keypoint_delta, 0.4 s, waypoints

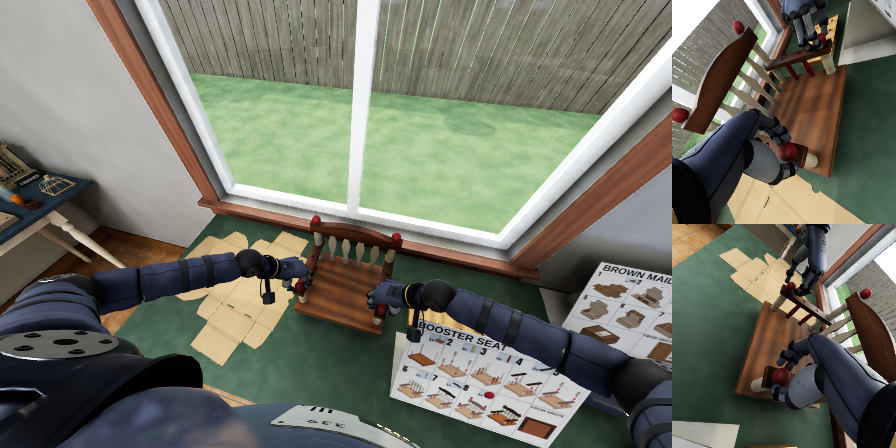R 139 700 258, 1 100 1, -86 0 51, 29, tips 15 25 124, 24 69 125, 5 68 124, -10 42 57, -22 41 52. L -122 700 336, 0 100 0, -90 0 -44, 31, tips 15 -24 125, 24 -69 125, 6 -70 125, -10 -40 64, -22 -40 58. Base. Head 14 49. Camera 877, 0 76 65, 100 0 0

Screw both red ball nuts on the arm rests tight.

R501500502511500528489501469t500500500i500500500m500501501r500500502l501500502 L501500500523499483476499519t500499500i500500500m500500500r500500501l500500501 B500500500 E500500
